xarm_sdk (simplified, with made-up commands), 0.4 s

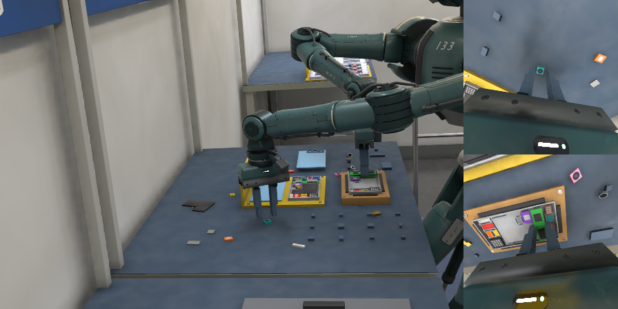R 274 -78 43, 0 1 -100, -34 -94 -1, 19. L 580 76 31, 0 0 -100, 100 7 0, 24. Base. Camera 878 1441 592, -16 -95 -29, -98 19 -9
right.set_servo_cartesian([273.5, -78.0, 43.1, -179.6, -0.1, -19.7])
right.set_gripper_position(148)
left.set_servo_cartesian([579.7, 76.0, 30.7, -179.7, 0.1, 93.8])
left.set_gripper_position(187)
base.move(0.0, 0.0, 0.0)

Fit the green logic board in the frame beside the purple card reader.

right.set_servo_cartesian([273.6, -78.1, 36.8, -179.6, -0.2, -19.7])
right.set_gripper_position(103)
left.set_servo_cartesian([579.1, 76.2, 17.6, -179.8, 0.1, 94.3])
base.move(0.2, 0.0, 0.0)
